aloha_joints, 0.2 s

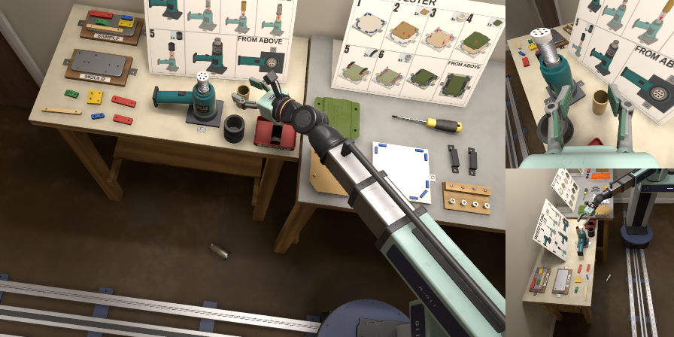R joints 53 80 87 86 47 -21 126, 592 -623 925, 74 -55 -40, -58 -81 3, 58. Torso joints 634. Base. Camera 566 11 1860, -2 -40 -92, -99 -12 7
[0.927, 1.398, 0.087, 0.086, 0.826, -0.366, 2.195, 0.61, 0.634, 0.000, 0.000, 0.000]

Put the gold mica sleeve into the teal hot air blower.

[0.981, 1.423, 0.104, 0.103, 0.709, -0.594, 2.267, 0.61, 0.634, 0.000, 0.000, 0.000]
